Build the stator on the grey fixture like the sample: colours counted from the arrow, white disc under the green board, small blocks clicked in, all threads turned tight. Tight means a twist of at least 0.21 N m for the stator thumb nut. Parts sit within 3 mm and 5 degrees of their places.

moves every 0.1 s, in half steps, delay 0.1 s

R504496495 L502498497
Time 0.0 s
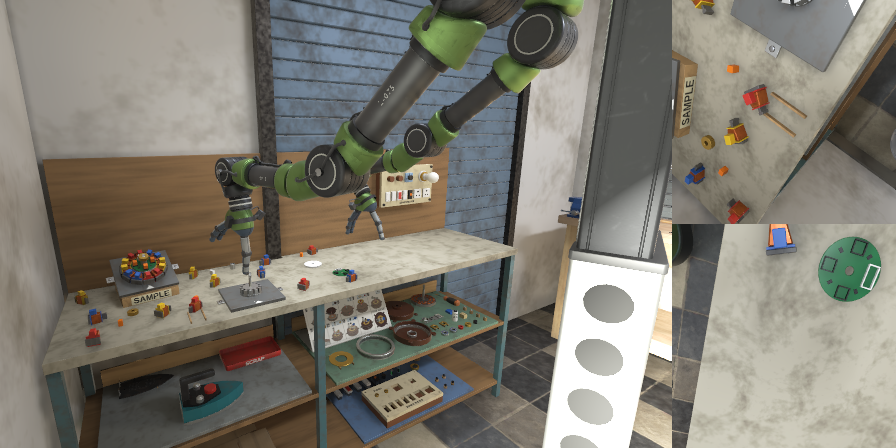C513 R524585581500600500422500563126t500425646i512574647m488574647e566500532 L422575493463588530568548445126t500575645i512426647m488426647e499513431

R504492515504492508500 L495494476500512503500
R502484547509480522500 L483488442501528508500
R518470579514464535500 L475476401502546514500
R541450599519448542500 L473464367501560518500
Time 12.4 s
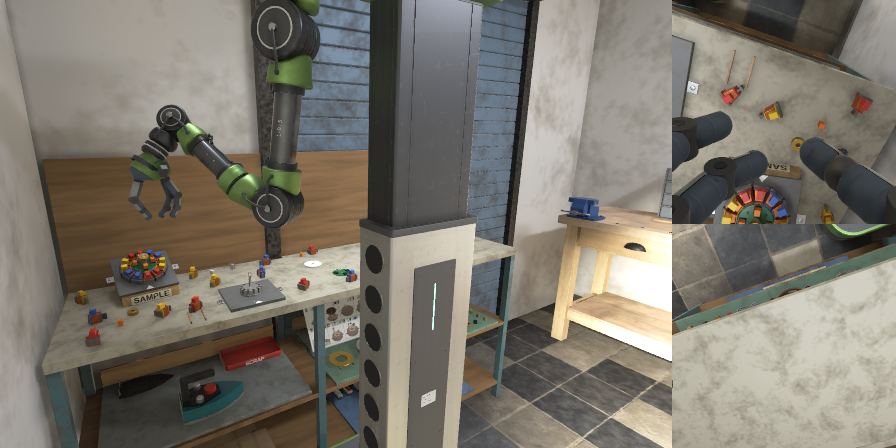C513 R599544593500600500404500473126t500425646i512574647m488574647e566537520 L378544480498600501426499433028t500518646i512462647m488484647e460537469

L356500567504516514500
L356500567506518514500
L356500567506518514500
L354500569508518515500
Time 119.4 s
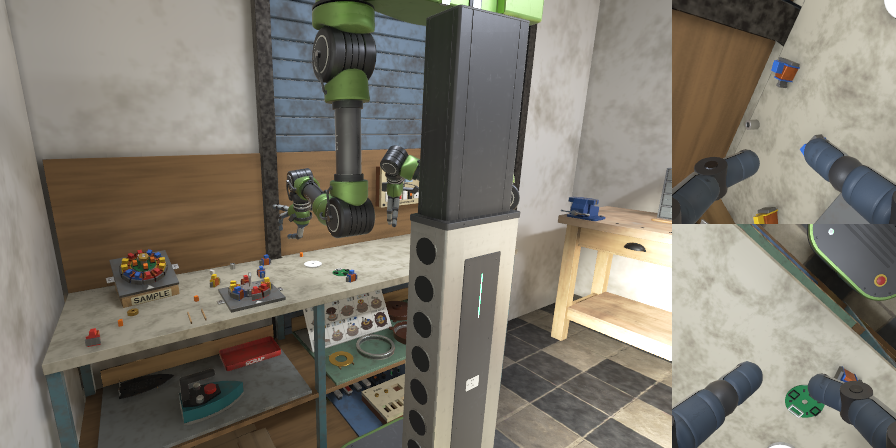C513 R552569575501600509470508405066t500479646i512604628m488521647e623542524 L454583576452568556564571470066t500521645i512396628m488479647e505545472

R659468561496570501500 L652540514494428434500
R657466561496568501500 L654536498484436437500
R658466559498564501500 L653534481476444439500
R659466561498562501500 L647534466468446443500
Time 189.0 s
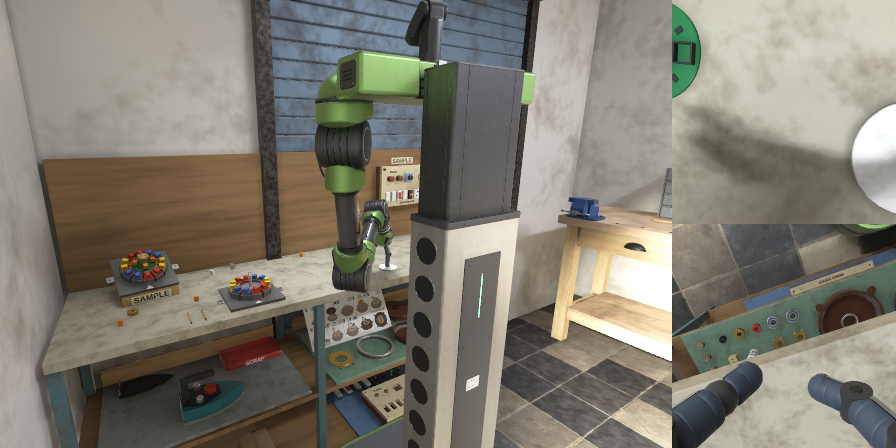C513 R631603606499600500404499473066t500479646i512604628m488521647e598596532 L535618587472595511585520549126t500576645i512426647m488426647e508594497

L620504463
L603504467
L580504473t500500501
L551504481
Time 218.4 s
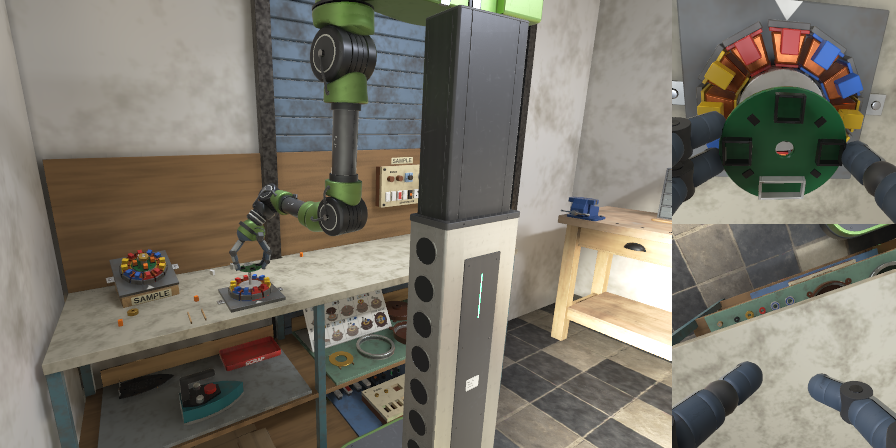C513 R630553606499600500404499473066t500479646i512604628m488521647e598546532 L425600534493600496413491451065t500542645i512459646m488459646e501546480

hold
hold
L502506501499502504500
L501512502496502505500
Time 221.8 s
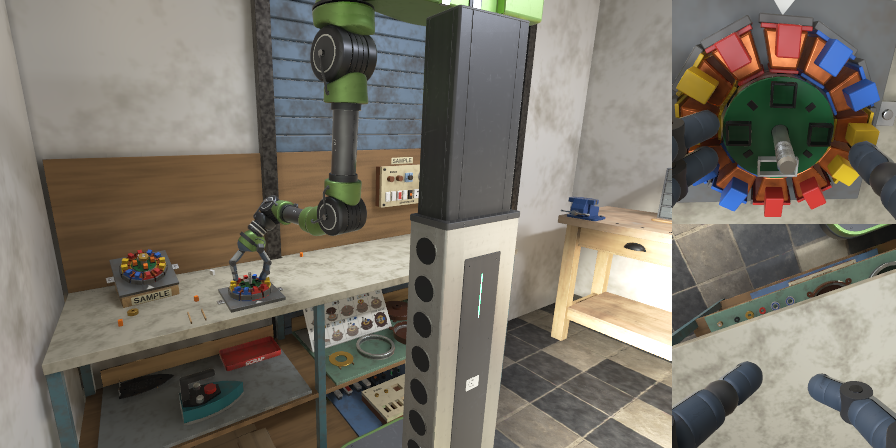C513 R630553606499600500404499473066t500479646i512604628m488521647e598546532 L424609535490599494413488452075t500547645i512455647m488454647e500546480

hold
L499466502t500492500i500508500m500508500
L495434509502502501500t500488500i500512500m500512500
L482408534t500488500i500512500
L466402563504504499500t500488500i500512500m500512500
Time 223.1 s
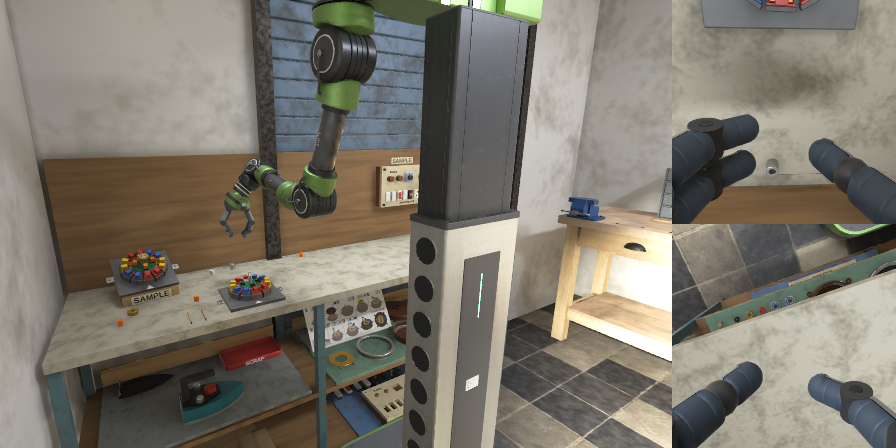C513 R630553606499600500404499473066t500479646i512604628m488521647e598546532 L406579569492600505409495458028t500523645i512478646m488477646e480539506

L437434620511508497500t500496499i500504499m500504499
L438436616511506499500t500505502i500497501m500497501
L445442599509506498500t500503501
L457452579i500498501m500498501
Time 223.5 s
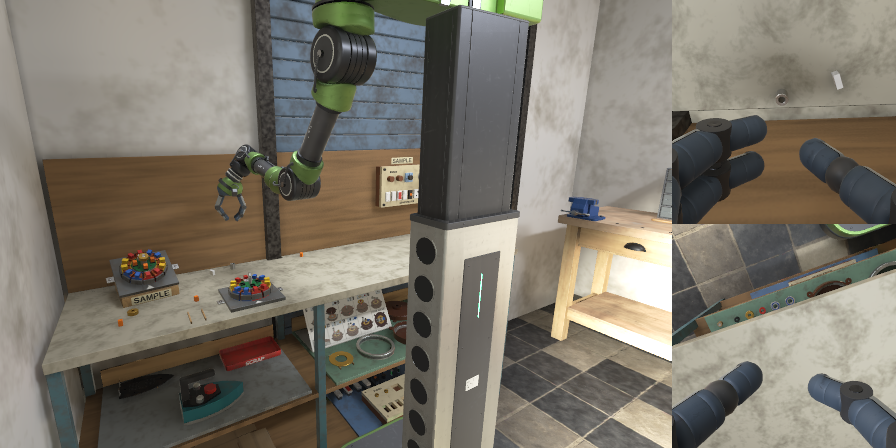C513 R630553606499600500404499473066t500479646i512604628m488521647e598546532 L396568589494599512407498462018t500517644i512482646m488482645e468528522

L473468551
hold
hold
hold
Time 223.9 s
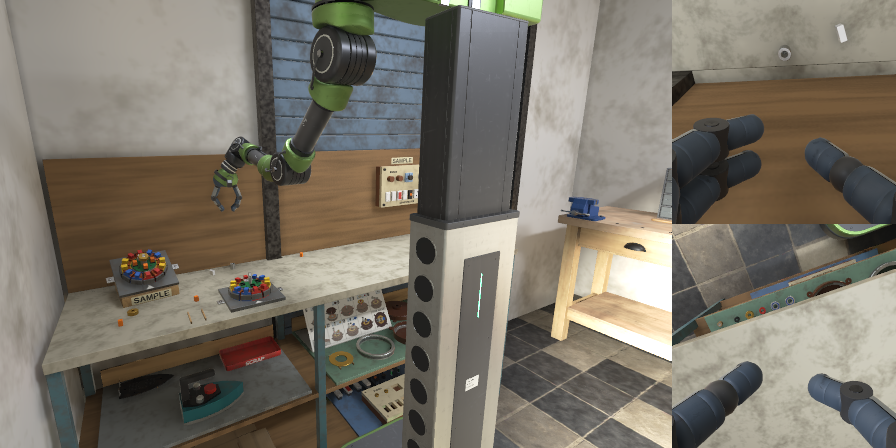C513 R630553606499600500404499473066t500479646i512604628m488521647e598546532 L390563600495599514407500464024t500521645i512480647m488480646e462520530

L501498498502500501500
hold
R501502498 L501502498
R501510498e501510502 L501508498e499510502
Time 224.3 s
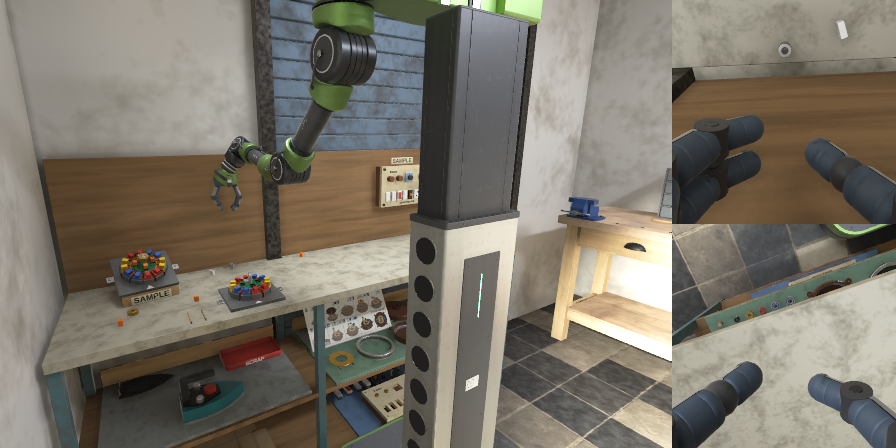C513 R630553606499600500404499473066t500479646i512604628m488521647e598546532 L390562600494599515407500464024t500521645i512480647m488480646e462520530

R501522498e501522502 L501520496e499522502
R501534498e501538504 L501534496e499536502
R501548498e499548502 L501546498e499546502
R502560499e501554498 L501560498e499552502
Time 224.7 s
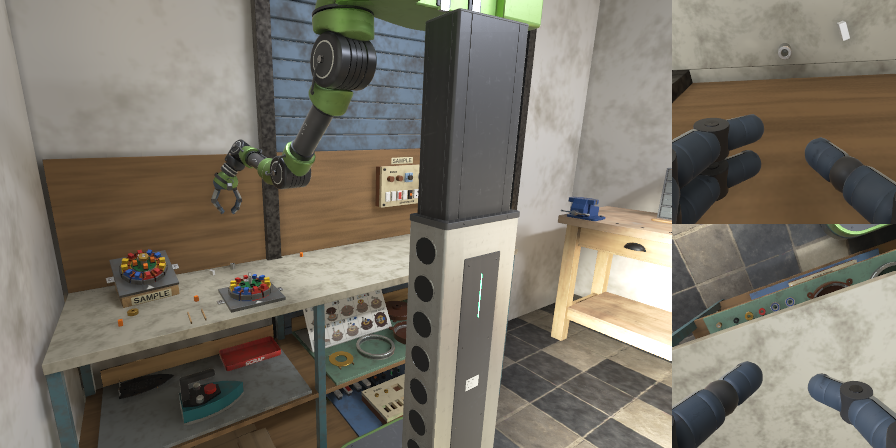C513 R630557606499600500404499473066t500479646i512604628m488521647e597549532 L390566600494599515407500464024t500521645i512480647m488480646e462523530

R502568499e498556493 L501566498e500556500
R501564498e499556496 L501564498e500556500
R501558498e500556500 L501558496e499554502
R501554498e500556500 L503554497e499554502
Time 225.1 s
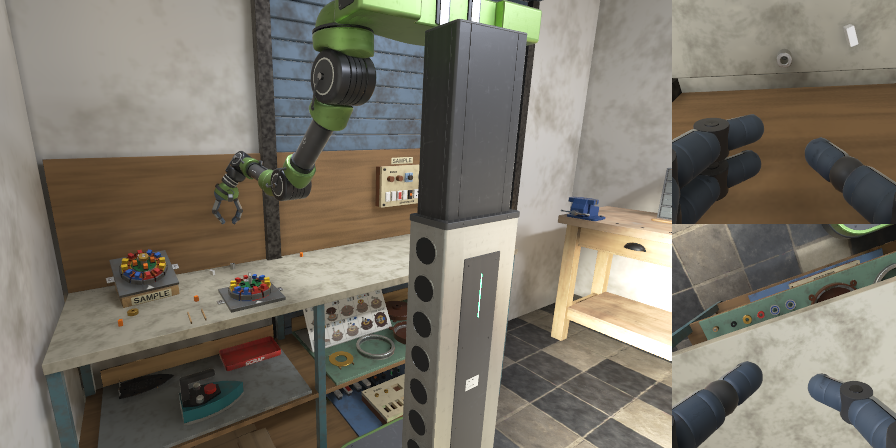C513 R630568606499600500404499473066t500479646i512604628m488521647e597558531 L390577600494599515407500464024t500521645i512480647m488480646e462532530

R501554498e500554500 L502554499e499554502
R501552498e501554502 L502552499e499552502
R501554498e499554502 L501552498e499552502
R502550499e501554504 L501550498e499552502
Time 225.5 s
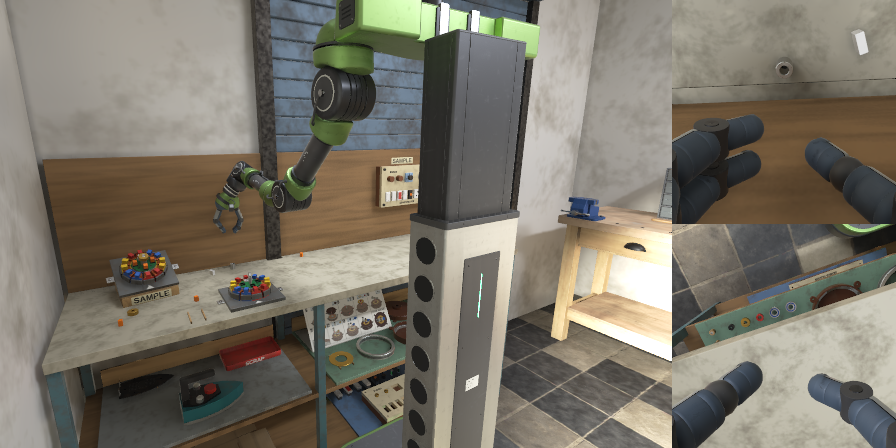C513 R630577606499600500404499473066t500479646i512604628m488521647e597567531 L390586600494599515407500464024t500521645i512480647m488480646e462541530

R502552499e501554502 L501552498e499552502
R502552499e501554502 L501552498e499552502
R501554498e499554502 L501552498e499552502
R501552498e501554502 L501550498e499552502
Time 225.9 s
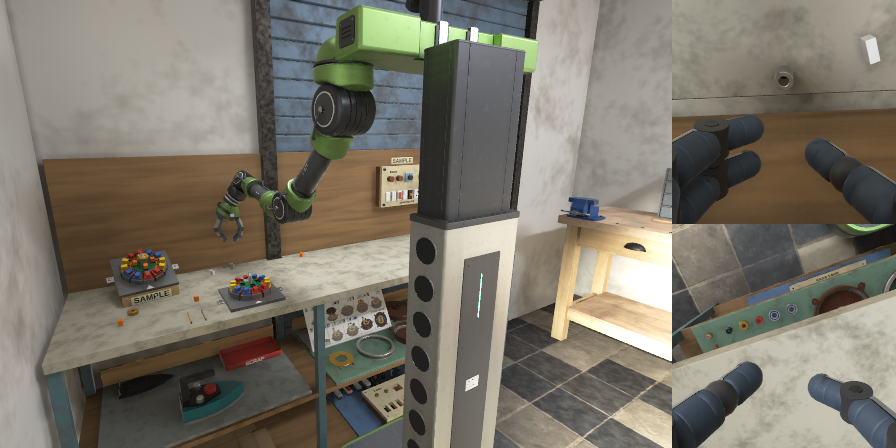C513 R631586606499600500404499473066t500479646i512604628m488521647e597576531 L390595600494599515407500464024t500521645i512480647m488480646e462550530

R501552498e501554502 L501550498e499552502
R501552498e499554502 L501552498e499552502
R501552498e499554502 L501552498e499552502
R501552498e501554502 L501552498e499552502
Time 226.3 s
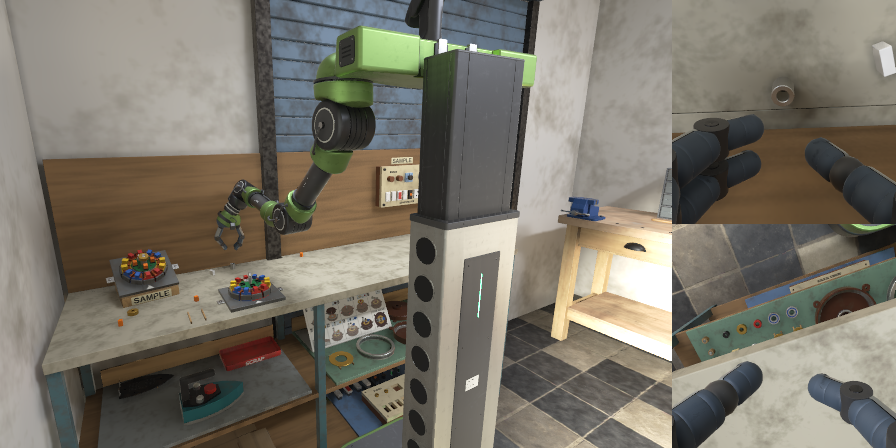C513 R630594606499600500404499473066t500479646i512604628m488521647e597584531 L390604600494599515407500464024t500521645i512480647m488480646e462558530

R501546498e500554506 L501546498e499552502
R501536498e503550511 L502536499e499548504
R501522498e502536509 L502522499e499532504
hold
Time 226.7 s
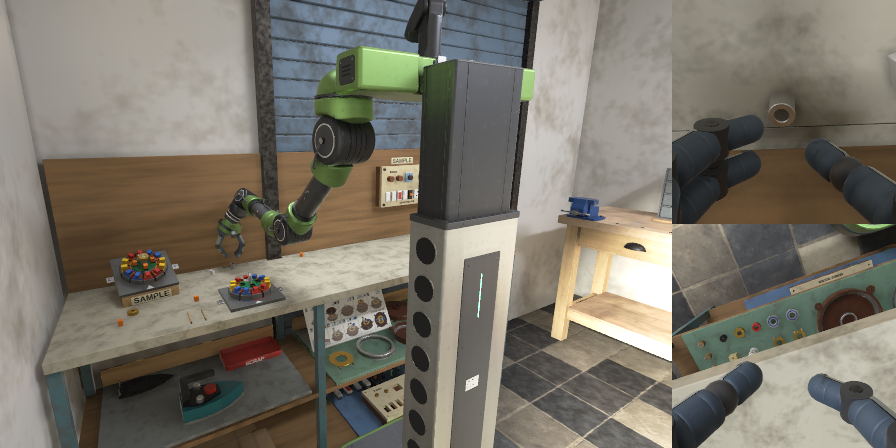C513 R630602606499600500404500473066t500479646i512604628m488521647e597593531 L390611600494599515407500464024t500521645i512480647m488480646e462567530

L501502498
hold
hold
L501522498
L499542498
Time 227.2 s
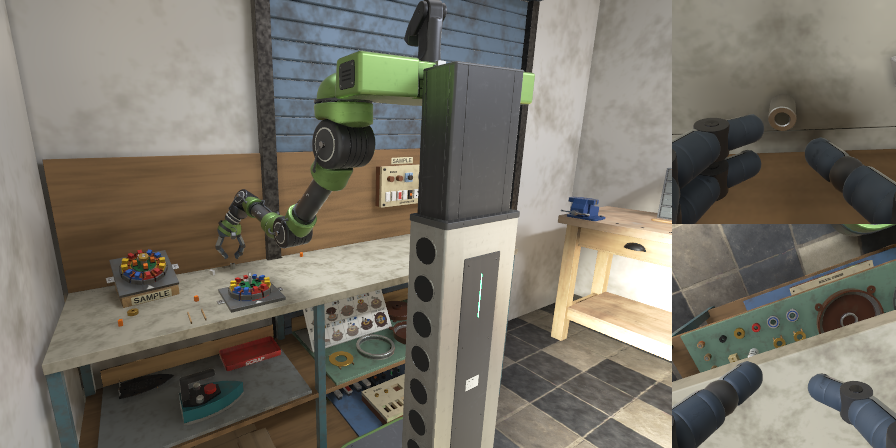C513 R630602606499600500404499473066t500479646i512604628m488521647e598596532 L390612600494599515407500464024t500521645i512480647m488480646e462569530

L499556498
L499552498
L501536498
hold
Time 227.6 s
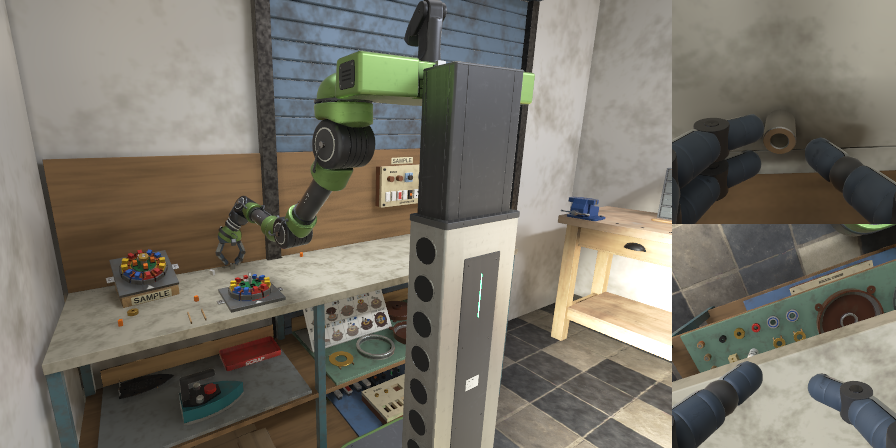C513 R630602606499600500404499473066t500479646i512604628m488521647e598596532 L390619600494599515407500464024t500521645i512480647m488480646e462570530

L501504498
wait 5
L501496498
hold
hold
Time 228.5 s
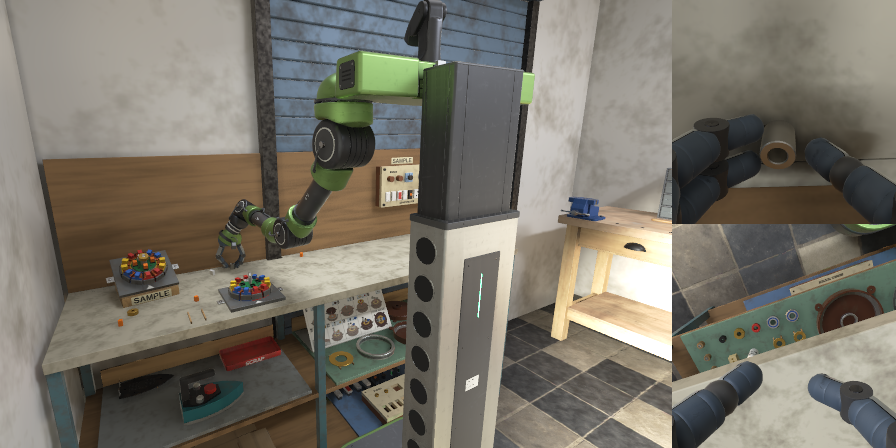C513 R630602606499600500404499473066t500479646i512604628m488521647e598596532 L390622600494599515407500464024t500521645i512480647m488480646e462570530

hold
Lt500496500i500504500m500504500
Li500505500
Lt500495500i500505500m500505500
Lt500495500i500505500m500505500
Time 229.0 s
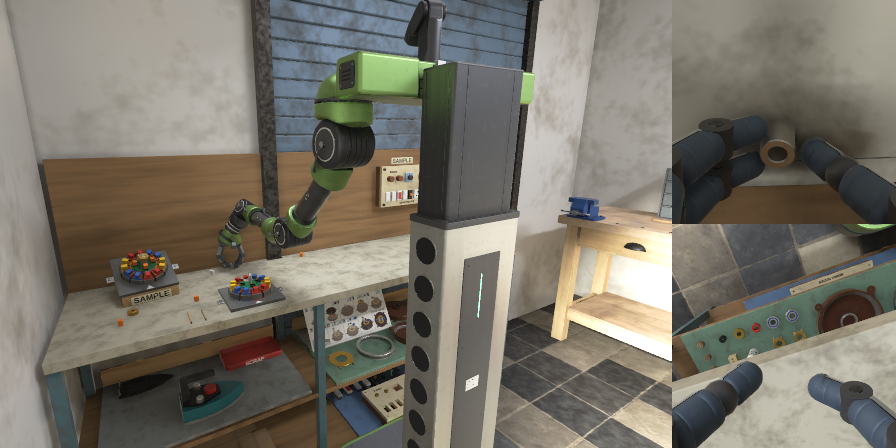C513 R630603606499600500404499473066t500479646i512604628m488521647e598596532 L389621600494599515407500464018t500518645i512483647m488483646e462570530

Lt500495500i500505500m500505500
Lt500501500i500502500m500505500
Lt500501500i500500499m500502500
Lt500496498i500503498m500502499
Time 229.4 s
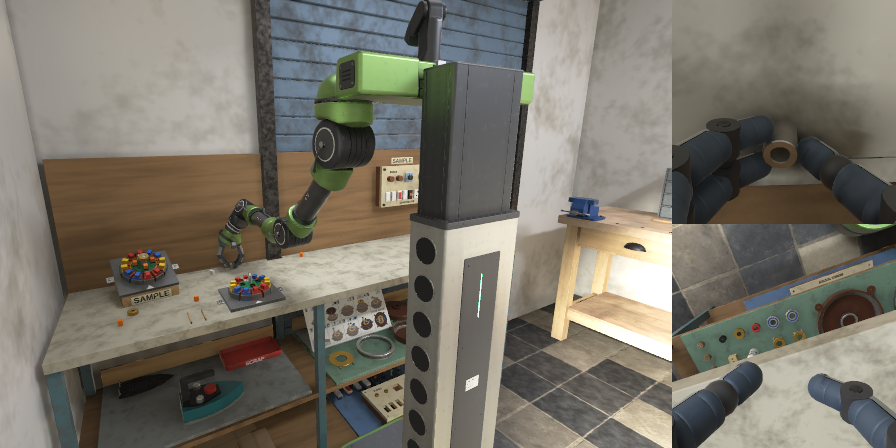C513 R630603606499600500404499473066t500479646i512604628m488521647e598596532 L390621600494599515407500464013t500516646i512485647m488487647e462570530

Lt500491497i500505498m500503498
hold
Lt500493498
Li500506499
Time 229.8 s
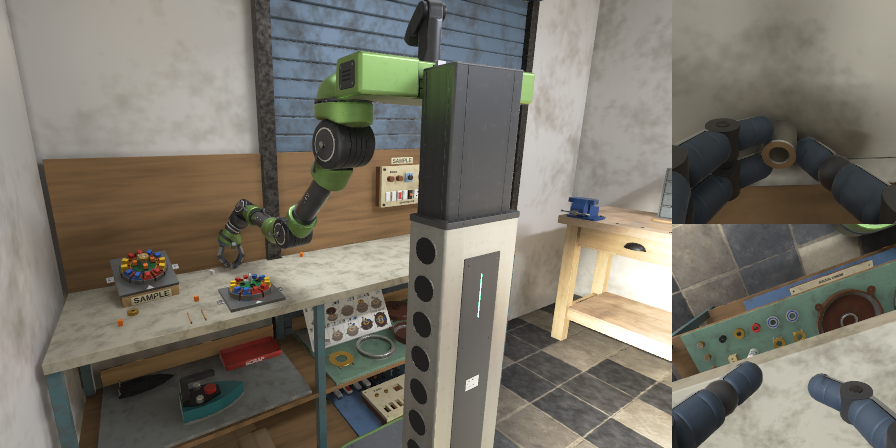C513 R630603606499600500404499473066t500479646i512604628m488521647e598596532 L389621600494599515407500464011t500514645i512485646m488487646e462570530

Lt500495498i500506498
hold
hold
L501464498
L502426499500502500500
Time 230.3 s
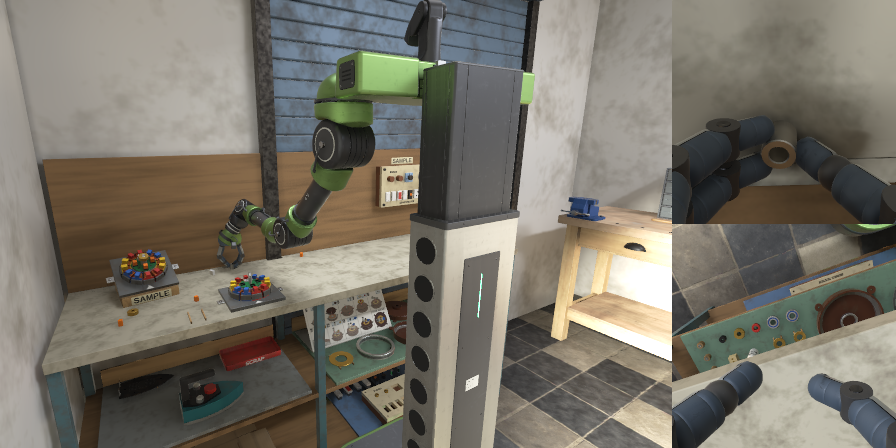C513 R630603606499600500404499473066t500479646i512604628m488521647e598596532 L390621600494599515407500464011t500514645i512486647m488487646e462570530

L505382491500508500500t500494498i500506498m500505498
L513364477500516500500
L529376442500524500500i500507498
L547404405500530500500t500493497m500505498
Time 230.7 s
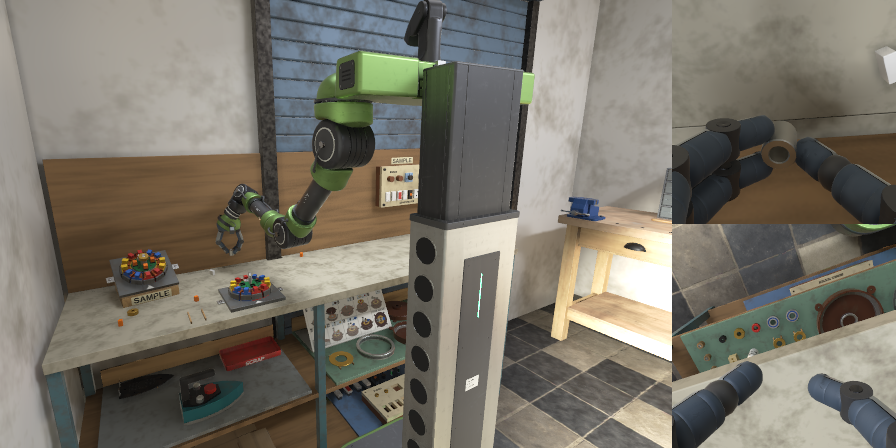C513 R630603606499600500404499473066t500479646i512604628m488521647e598596532 L390603598495599515405500469011t500514645i512486647m488487646e462570530

L564442377500536500500t500492497i500508497
L572472360500538500500
L575490351498540499500
L578498349498540499500
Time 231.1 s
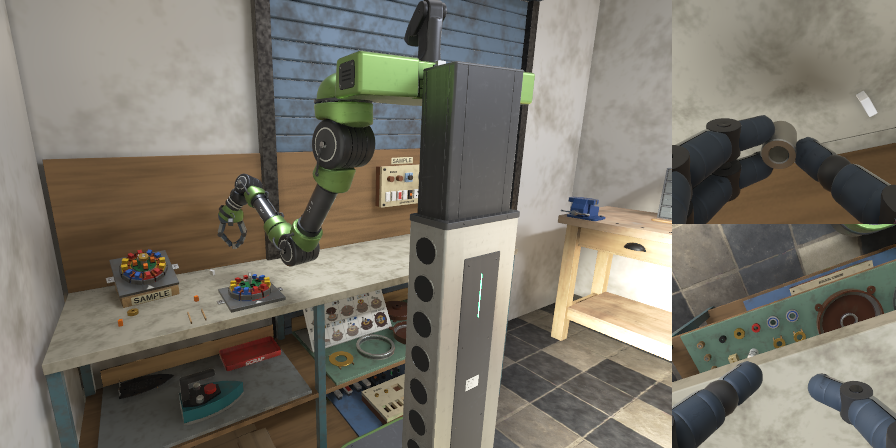C513 R630602606499600500404499473066t500479646i512604628m488521647e598596532 L400594579497599516401499488010t500514645i512486647m488487646e468580518

L578500349498538499500
L578502349498534499500
R502500499 L577502351498530499500
L574506357499526498500
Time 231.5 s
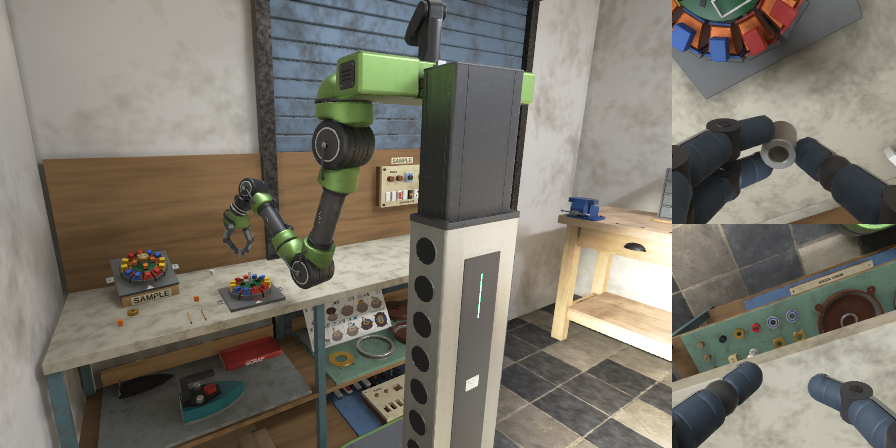C513 R630603606499600500404499473066t500479646i512604628m488521647e598596532 L413594555500599516400499509010t500514645i512486647m488487646e479590500

L563518380501518498500
L548530410
L530526446
hold
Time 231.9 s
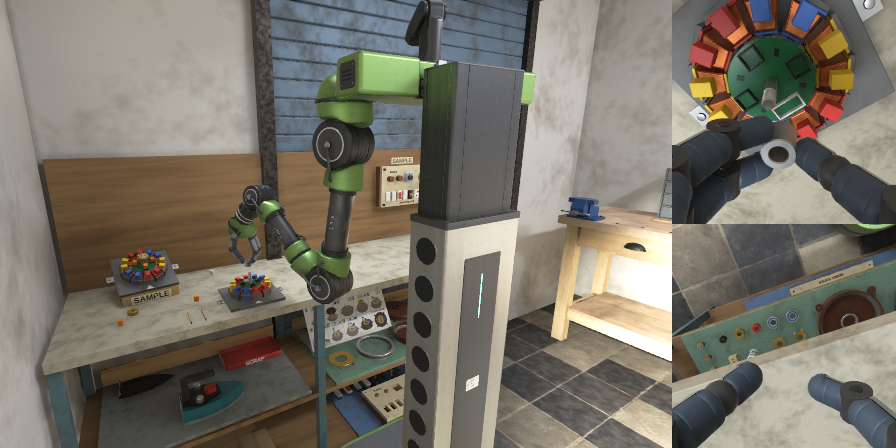C513 R631603606499600500404499473066t500479646i512604628m488521647e598596532 L422597536502599516402499518010t500514645i512486647m488487646e492595486

L505506491498500499500
hold
hold
hold
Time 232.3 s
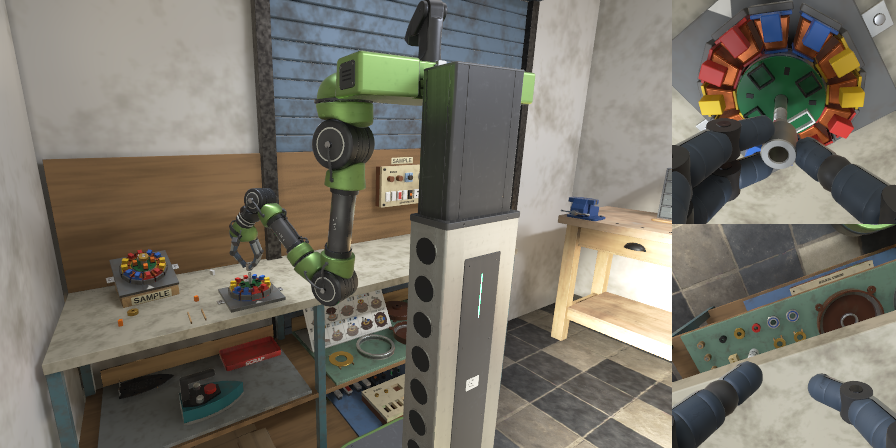C513 R631603606499600500404499473066t500479646i512604628m488521647e598596532 L423598534503599515402500518010t500514645i512486647m488487646e496595483

L502504501488500497500
L501508504481500493500
L501510504481500493500
L499510502
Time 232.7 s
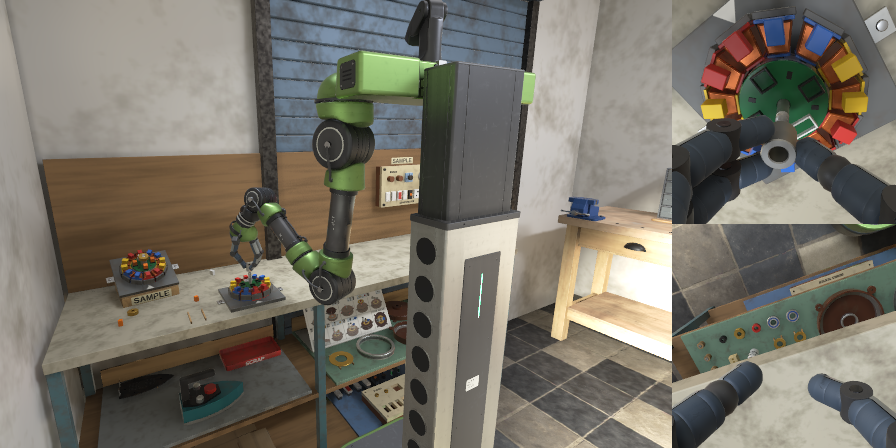C513 R631603606499600500404499473066t500479646i512604628m488521647e598596532 L423599534505599509402503518010t500514645i512486647m488487646e494595485

L500512500
L501514498
L503520497
L501526498
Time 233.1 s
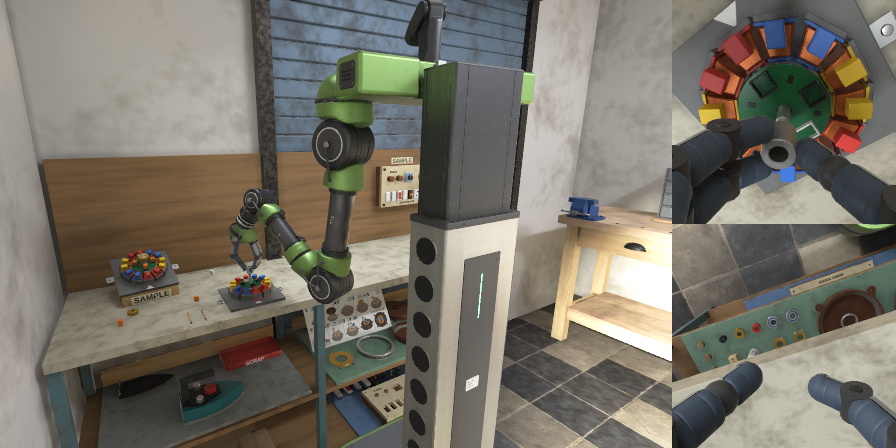C513 R631603606499600500404499473066t500479646i512604628m488521647e598596532 L423601535506600506402505518010t500514645i512486647m488487646e493595486

L501532498
L501532498
L501534498
L501530498
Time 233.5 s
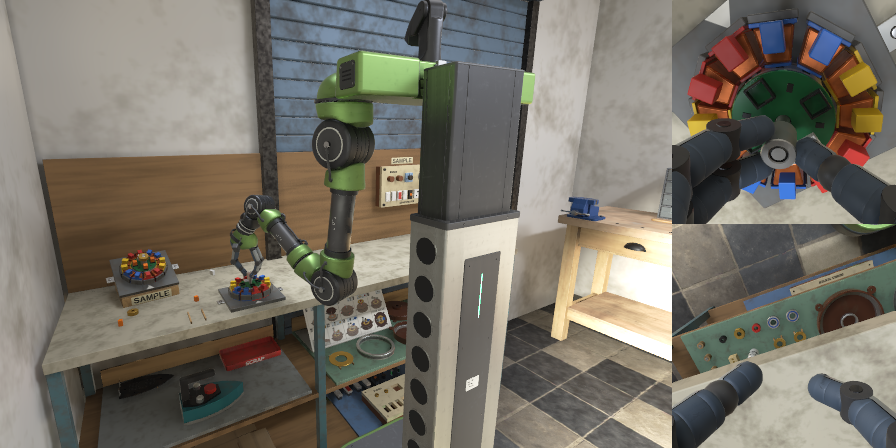C513 R631603606499600500404499473066t500479646i512604628m488521647e598596532 L423607535506600506402505518010t500514645i512486647m488487646e495595484

L501522498
hold
hold
hold
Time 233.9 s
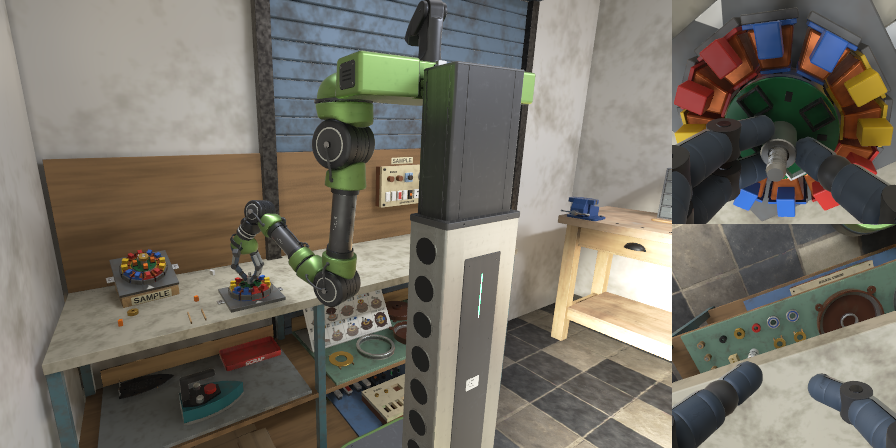C513 R631603606499600500404499473066t500479646i512604628m488521647e598596532 L423610535506600506402505518010t500514645i512486647m488487646e497595482

hold
Lt500495499i500506498m500504499
Lt500498500i500502500m500501500
Lt500501500i500499500m500499500
Lt500502500i500498500m500498500
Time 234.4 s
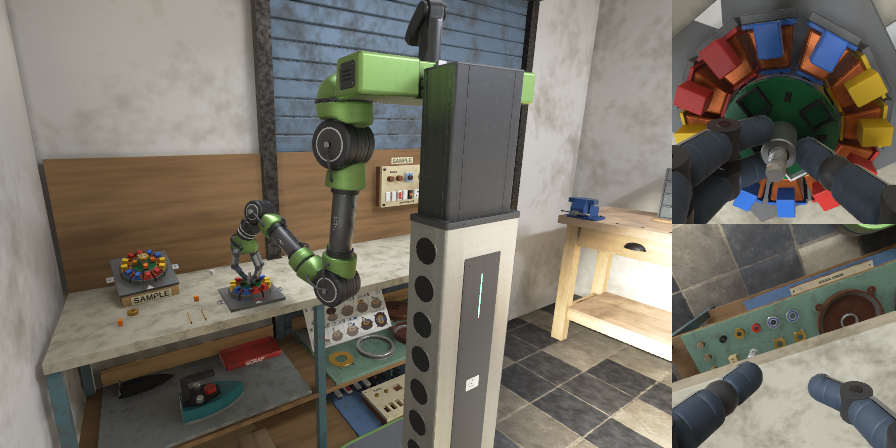C513 R631603606499600500404499473066t500479646i512604628m488521647e598596532 L423610535506600506402505518011t500514645i512486647m488487646e497595482

Li500498500m500497500
Lt500502500m500498500
hold
hold
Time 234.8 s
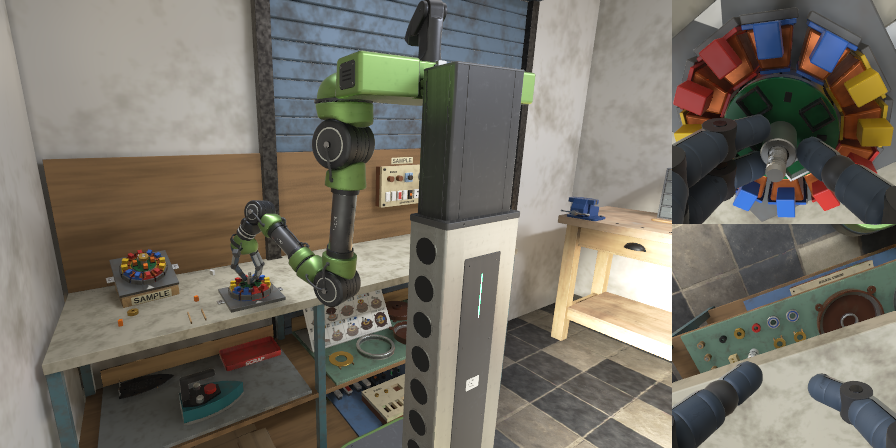C513 R631603606499600500404499473066t500479646i512604628m488521647e598596532 L423610535506600506402505518016t500517645i512484647m488484646e497595482

Li500499500
hold
Lt500501500m500499500
hold
Lt500501500
Lt500501500
hold
Li500493499m500499500
Li500487502
hold
Li500487502
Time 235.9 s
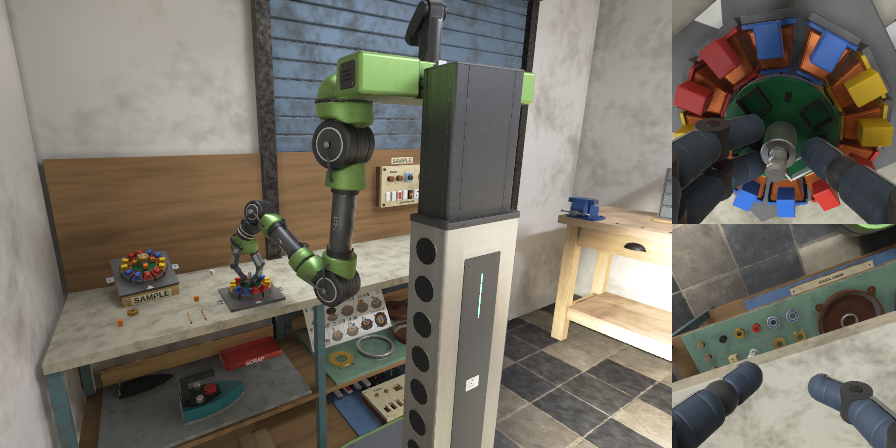C513 R631603606499600500404499473066t500479646i512604628m488521647e598596532 L423610535506600506402505518021t500519645i512478647m488482646e497595482

Li500487501
Li500487501
Li500487500
Li500487500
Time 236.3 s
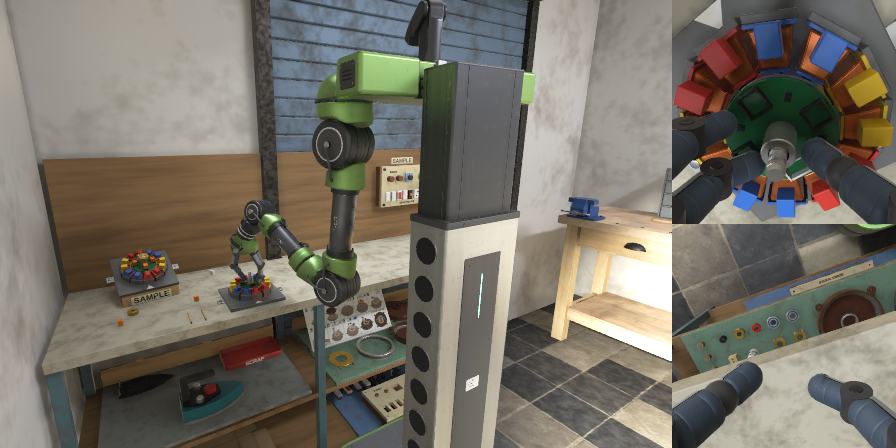C513 R631603606499600500404499473066t500479646i512604628m488521647e598596532 L423610535506600506402505518029t500519645i512462649m488482646e497595482

Li500487499
Li500487498
Li500487498
Li500487498
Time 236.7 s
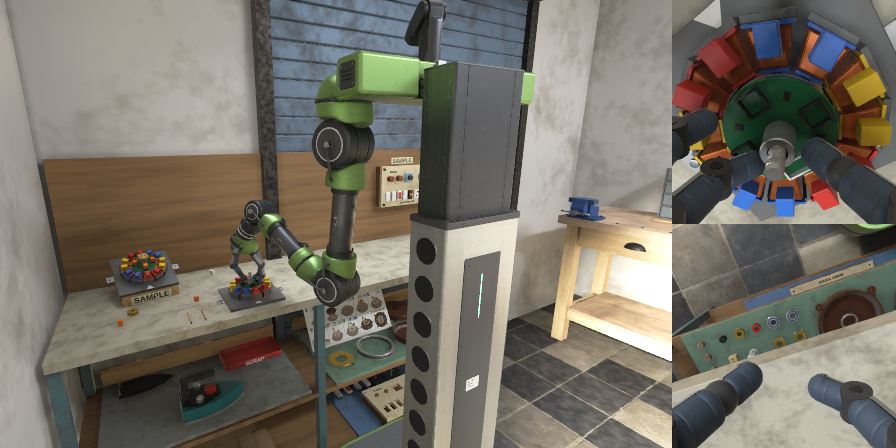C513 R631603606499600500404499473066t500479646i512604628m488521647e598596532 L423610535506600506402505518034t500519645i512453649m488482646e497595482

Li500487498
Li500487498
L505494497
L505466497500498500500i500487498
L498430493500492500500i500487497
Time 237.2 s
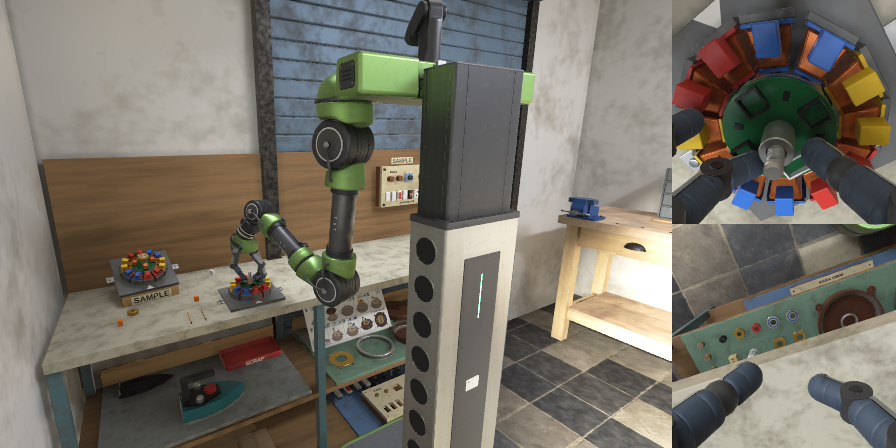C513 R631603606499600500404499473066t500479646i512604628m488521647e598596532 L423610535506600506402505518039t500519645i512443648m488482646e497595483

L474400482501478502500i500487496
L444390463501462502500i500487496
L412414444501446502500i500487496
L386446426501434502500i500488495
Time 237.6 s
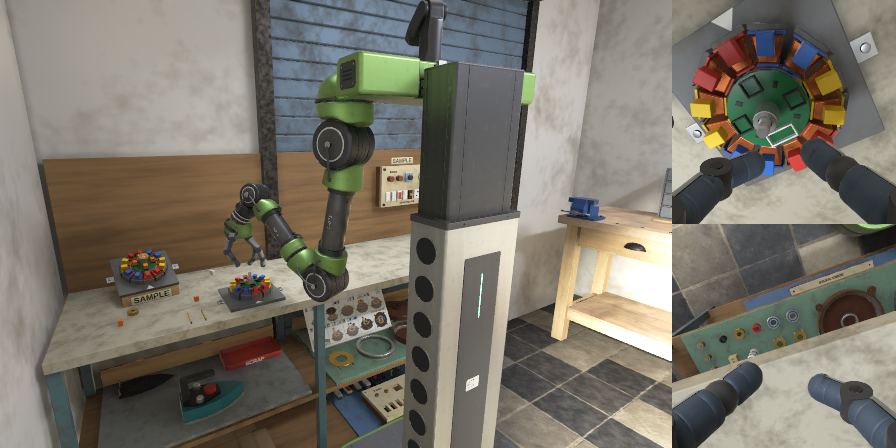C513 R631603606499600500404499473066t500479646i512604628m488521647e598596532 L418595531504600507400504504046t500519645i512429644m488482646e489594488

L370476416501424504500i500488495
L363490412500418506500i500490496
L361496411500414508500
L361498411500410508500i500495498
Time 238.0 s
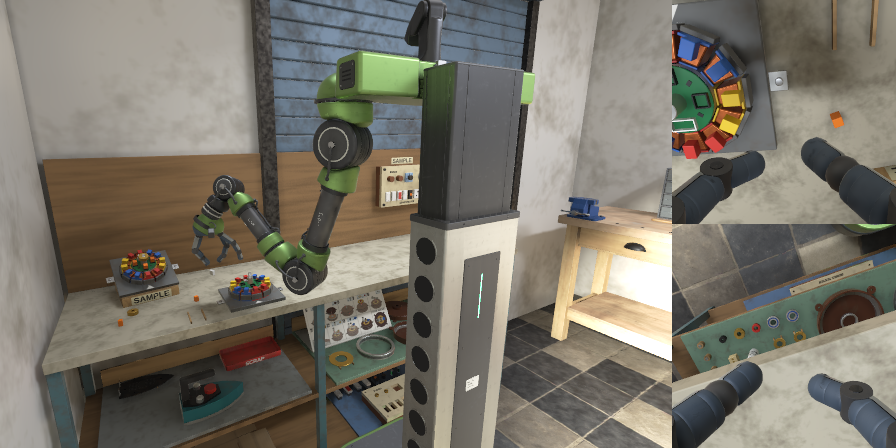C513 R631603606499600500404499473066t500479646i512604628m488521647e598596532 L397590518499600509407502463053t500519645i512416639m488482646e475591492

L359498411498408508500i500495498
L359498411496408507500i500495498
L358498412496410507500i500495498
L360502413494412507500i500496498
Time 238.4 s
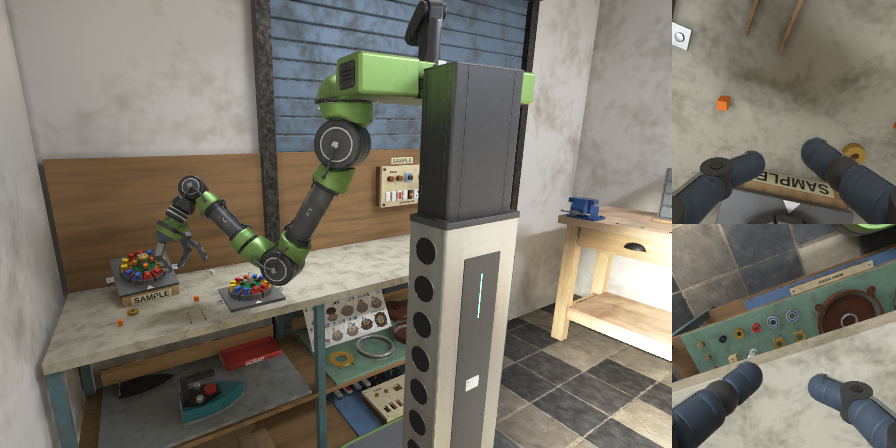C513 R630603606499600500404499473066t500479646i512604628m488521647e598596532 L373590504492600506438500422056t500519645i512410637m488482646e459584493

L362512414494416507500i500496497
L369530418494422507500i500496497
L396566433494430507500i500496498
L428602455495442505500i500498499
